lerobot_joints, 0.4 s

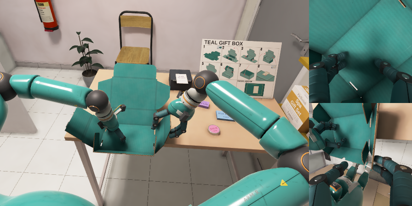R joints 138 90 -90 108 133 -77 123, 464 -185 144, -9 45 -89, 19 -87 -46, 56, tips 0 -37 146, 12 37 147, -12 36 147. L joints 130 52 -86 111 -93 73 -38, 502 14 21, 23 -12 -97, -60 -80 -5, 64, tips 0 41 145, 12 -40 147, -12 -40 146. Torso joints 311. Base. Camera 6 -220 667, 74 12 -66, 19 -98 4
{"right_j1.pos": 138.2, "right_j2.pos": 89.8, "right_j3.pos": -90.3, "right_j4.pos": 108.1, "right_j5.pos": 133.0, "right_j6.pos": -77.0, "right_j7.pos": 123.2, "right_grip.pos": 45, "right_thumb_x.pos": 0.0, "right_thumb_y.pos": -37.0, "right_thumb_z.pos": 145.7, "right_index_x.pos": 11.5, "right_index_y.pos": 37.5, "right_index_z.pos": 146.9, "right_middle_x.pos": -11.5, "right_middle_y.pos": 35.6, "right_middle_z.pos": 146.7, "left_j1.pos": 129.7, "left_j2.pos": 52.2, "left_j3.pos": -86.2, "left_j4.pos": 111.3, "left_j5.pos": -92.6, "left_j6.pos": 73.4, "left_j7.pos": -38.0, "left_grip.pos": 51, "left_thumb_x.pos": 0.0, "left_thumb_y.pos": 41.2, "left_thumb_z.pos": 144.8, "left_index_x.pos": 11.5, "left_index_y.pos": -39.9, "left_index_z.pos": 146.7, "left_middle_x.pos": -11.5, "left_middle_y.pos": -40.4, "left_middle_z.pos": 146.5, "t1.pos": 311.3, "forward.pos": 0.0, "left.pos": 0.0, "turn_left.pos": 0.0}

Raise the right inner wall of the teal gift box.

{"right_j1.pos": 138.1, "right_j2.pos": 90.7, "right_j3.pos": -87.5, "right_j4.pos": 103.0, "right_j5.pos": 131.3, "right_j6.pos": -83.2, "right_j7.pos": 114.0, "right_grip.pos": 44, "right_thumb_x.pos": 0.0, "right_thumb_y.pos": -36.7, "right_thumb_z.pos": 145.8, "right_index_x.pos": 11.5, "right_index_y.pos": 33.5, "right_index_z.pos": 146.9, "right_middle_x.pos": -11.5, "right_middle_y.pos": 35.3, "right_middle_z.pos": 146.8, "left_j1.pos": 128.3, "left_j2.pos": 51.5, "left_j3.pos": -87.3, "left_j4.pos": 111.0, "left_j5.pos": -93.9, "left_j6.pos": 72.3, "left_j7.pos": -37.6, "left_grip.pos": 53, "left_thumb_x.pos": 0.0, "left_thumb_y.pos": 46.0, "left_thumb_z.pos": 145.5, "left_index_x.pos": 11.5, "left_index_y.pos": -39.4, "left_index_z.pos": 146.8, "left_middle_x.pos": -11.5, "left_middle_y.pos": -35.7, "left_middle_z.pos": 147.8, "t1.pos": 310.7, "forward.pos": 0.0, "left.pos": 0.0, "turn_left.pos": 0.0}
